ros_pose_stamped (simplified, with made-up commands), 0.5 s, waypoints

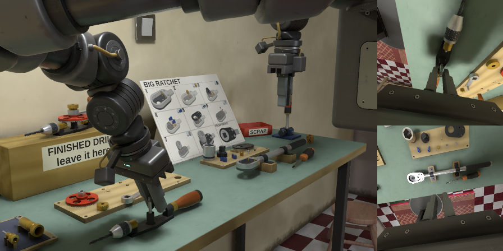R 443 -287 889, 1 0 -100, 4 -100 0, 14. L 467 148 745, 0 -40 -91, 100 1 0, 14. Camera -28 627 1033, 64 -74 -20, -76 -65 0
right_pose: {position: {x: 0.4433, y: -0.2870, z: 0.8887}, orientation: {x: 1.000, y: 0.021, z: 0.004, w: 0.001}}
right_gripper: {position: 0.0145}
left_pose: {position: {x: 0.4666, y: 0.1479, z: 0.7453}, orientation: {x: 0.687, y: 0.696, z: -0.147, w: 0.146}}
left_gripper: {position: 0.0137}

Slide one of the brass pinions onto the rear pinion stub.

right_pose: {position: {x: 0.4430, y: -0.2863, z: 0.8891}, orientation: {x: 1.000, y: 0.021, z: 0.003, w: 0.002}}
left_pose: {position: {x: 0.4655, y: 0.1451, z: 0.7305}, orientation: {x: 0.679, y: 0.687, z: -0.183, w: 0.180}}
left_gripper: {position: 0.0094}
